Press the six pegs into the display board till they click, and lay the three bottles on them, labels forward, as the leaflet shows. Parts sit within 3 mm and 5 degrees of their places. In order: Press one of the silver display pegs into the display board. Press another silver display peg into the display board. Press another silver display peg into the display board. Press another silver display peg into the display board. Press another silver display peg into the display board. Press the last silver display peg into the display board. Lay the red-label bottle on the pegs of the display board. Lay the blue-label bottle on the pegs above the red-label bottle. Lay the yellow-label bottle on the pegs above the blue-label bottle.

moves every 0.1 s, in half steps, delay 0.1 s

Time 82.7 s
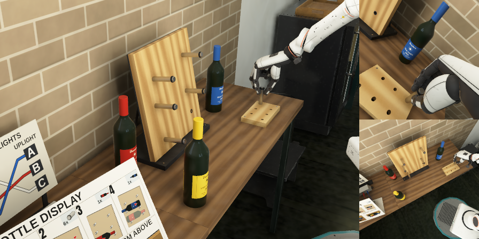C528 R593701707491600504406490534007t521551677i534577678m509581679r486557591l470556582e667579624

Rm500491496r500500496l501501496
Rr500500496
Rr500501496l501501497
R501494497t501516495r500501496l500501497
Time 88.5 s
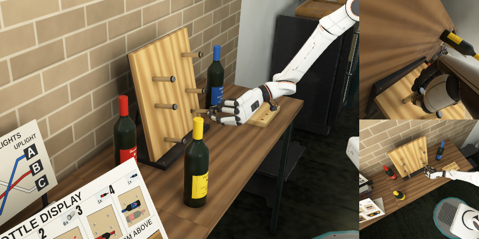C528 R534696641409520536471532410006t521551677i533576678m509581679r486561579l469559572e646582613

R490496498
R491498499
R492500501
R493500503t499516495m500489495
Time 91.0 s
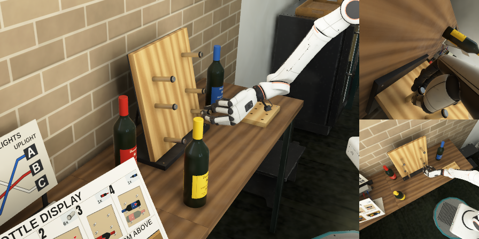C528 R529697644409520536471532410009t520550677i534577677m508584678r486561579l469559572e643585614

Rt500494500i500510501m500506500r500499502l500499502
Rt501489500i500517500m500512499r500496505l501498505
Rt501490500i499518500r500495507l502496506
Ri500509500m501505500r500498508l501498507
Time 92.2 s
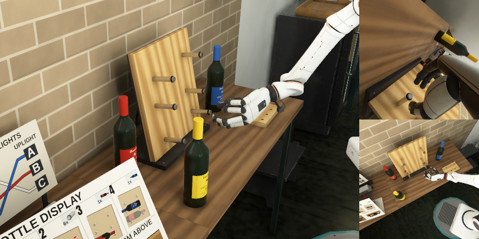C528 R541691634410521538467523409048t521532676i534601678m509601678r486557593l470556584e652577607

R483440455462520514500
R471434458455522517500
R463430459451522517500
R461432460451522517500
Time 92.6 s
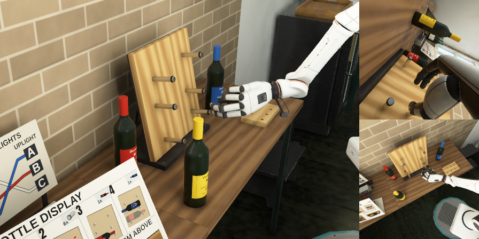C528 R536678626415526546451490414048t521532676i534601678m509601678r486557594l470556584e656573599

R462432462451522519500
R463434464452520520500
R463434464452520520500
R461436465452520520500
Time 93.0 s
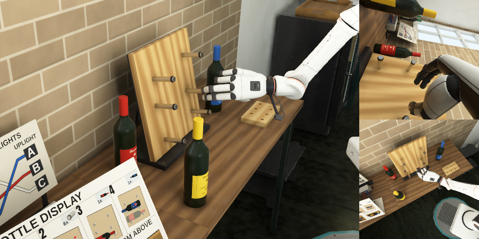C528 R526662617420535549440449438048t521532676i534601678m509601678r486557594l470556584e658572592

R463440466452520520500
R463442466452520520500
R465444465452520520500
R465448463450520521500
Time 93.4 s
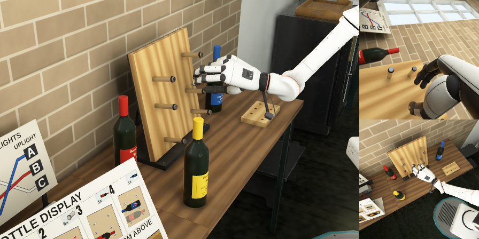C528 R518651610422542546442424471048t521532676i534601678m509601678r486557594l470556584e658571586

R465452463450522521500
R463456464452522520500
R463460464452520520500
R462464462452520520500
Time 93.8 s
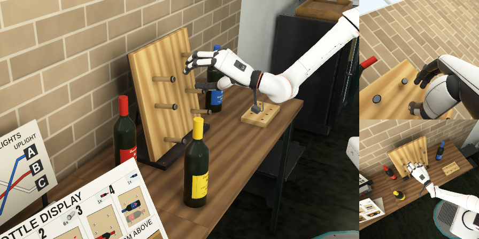C528 R510642602422547542453412512048t521532676i534601678m509601678r486557594l470556584e655572581

R463468459452520520500
R460474458452520520500
R460480458452520520500
R460488458452520520500
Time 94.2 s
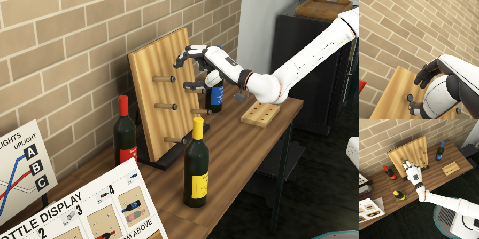C528 R501637592421550535471418550048t521532676i534601678m509601678r486557594l470556584e648575575

R460494458452520520500
R459500459451520519500
R459504461451520519500
R462510462451520519500
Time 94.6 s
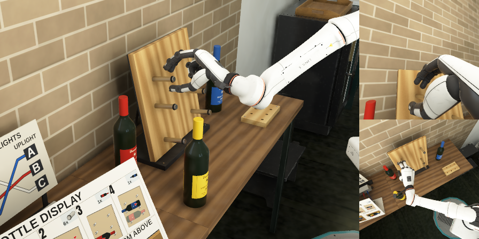C528 R491638583418550529492441580048t521532676i534601678m509601678r486557594l470556584e639582568

R462516462453520518500
R460520463451520519500
R458524464451520517500
R459528465452520516500
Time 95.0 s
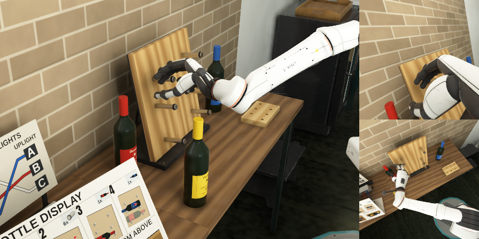C528 R483643575416549524510471595048t521532676i534601678m509601678r486557594l470556584e628592561

R454532470458516514500
R449534478466512512500
R457528492478508509500
R470518502489502505500
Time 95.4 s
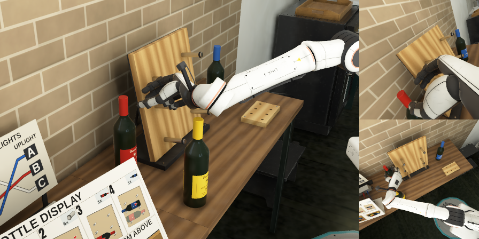C528 R471651569414547521523499597048t521532676i534601678m509601678r486557594l470556584e618606557

R483506505
R493500505500498500500
hold
hold
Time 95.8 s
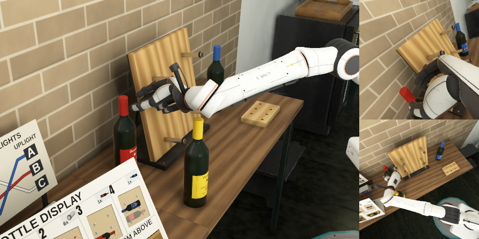C528 R469651570414547520522499597048t521532676i534601678m509601678r486557594l470556584e616608557

hold
hold
hold
R502498504
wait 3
R487506510
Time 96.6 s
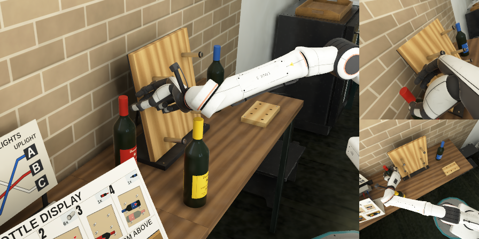C528 R469651570414547520522499598048t521532676i534601678m509601678r486557594l470556584e616608557

R472514516
R462522518498500501500
R461520517
R467518514
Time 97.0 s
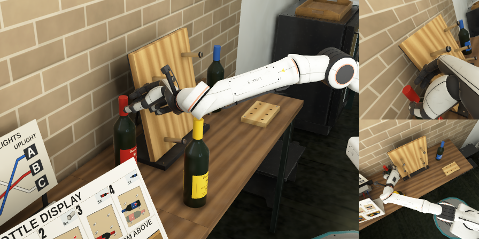C528 R461656573414547520523500597048t521532676i534601678m509601678r486557594l470556584e610619558

R473514509
R487506506
R497500503
hold
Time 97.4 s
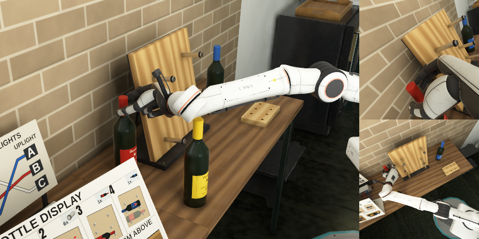C528 R457658574414547520522500597048t521532676i534601678m509601678r486557594l470556584e607626558

Rt500502500i500498500m500497500
Rt500508500i500492500m500492500
Rt500511500i500489500m500488500
Rt500511500i500488500m500488500
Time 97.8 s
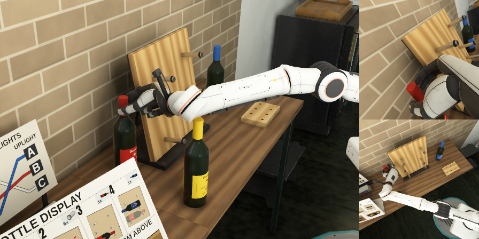C528 R457658574414547520522500598034t521538676i534595678m509594678r486557594l470556584e607626558

Rt500510500i500488500m500488500
Rt501501499i500500499m500501499
Rt502512496i499498498m500497497r500501497l500500498
Rt503524491i498494496m499492494r500500496l500500496
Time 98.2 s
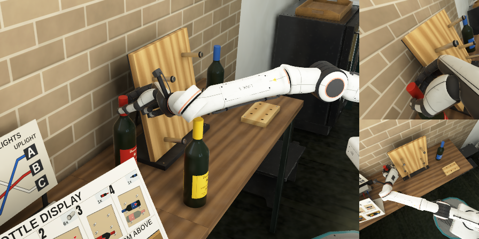C528 R457658574414547519522500598025t521543676i534589677m509589677r486557592l470556583e607626558

Rt503528491i498489497m499488495r500500496l501501496
R503498503i498489497m499488495r500500496l501501496
Rt503526492i498487497m500486495r500500496l501501497
Rt503527491r500501496l501501497
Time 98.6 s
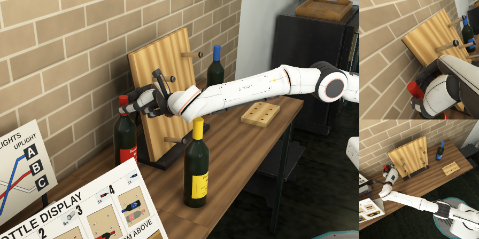C528 R457658574414547520522500598023t521544676i533588677m509589677r486557588l470557579e607626558

Rr500501496l500501497
hold
Rr499501496l500501497
hold
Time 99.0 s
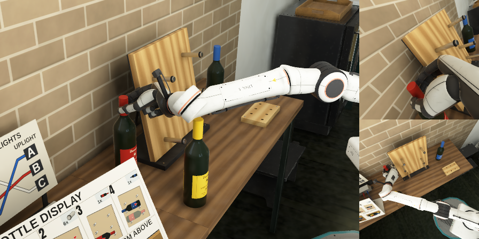C528 R457658574414547520522500598023t521544676i533587677m509588677r486558584l470558575e607626558

Rr499501497l500501497
R503494503r500502497
R503478503
R503458503
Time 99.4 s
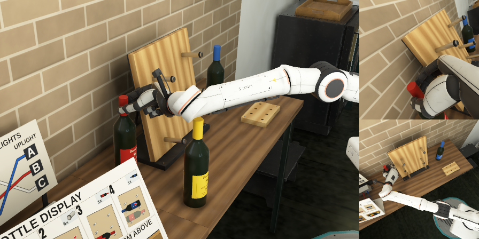C528 R457657574414548519522500598023t520544676i533587678m509589677r486560580l469559573e607626558

R507430501
R515412500501502502500
R526420495
R534446494
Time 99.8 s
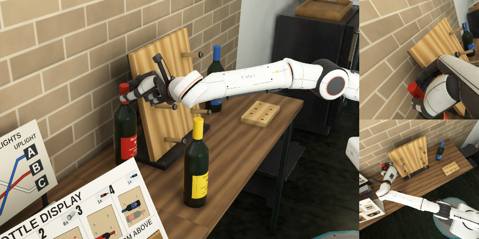C528 R460643574414547520523500597023t519544676i533587677m509589678r486560580l469559572e608622558

R543462494
R552472495
R563480495
R573486497500500500500
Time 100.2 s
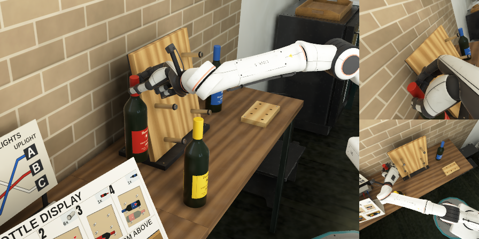C528 R470639572414547520523500597023t519544676i533587678m509589678r486560580l469559572e618604559

R584494497499498498500t507527491m499485494r499501499
R591500498499496498500
R593502499499496498500
R591502500499498498500
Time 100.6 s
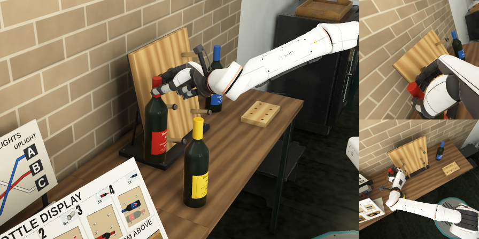C528 R489640571413546517519500598023t519544676i533587678m509589678r485561579l469559572e634587562

R591504500499498498500
R591506500501496497500
R592508502501496497500
R592510502499496498500
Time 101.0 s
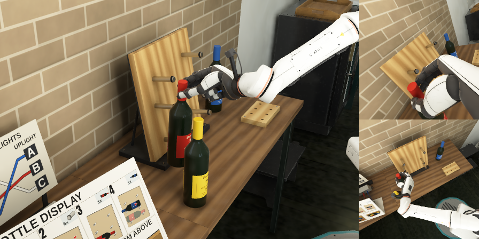C528 R511643571412546513515500599023t519544676i533587678m509589678r485561579l469559572e649576566

R590516501499496498500
R583522501499496498500
R568526501500496500500
R554530503
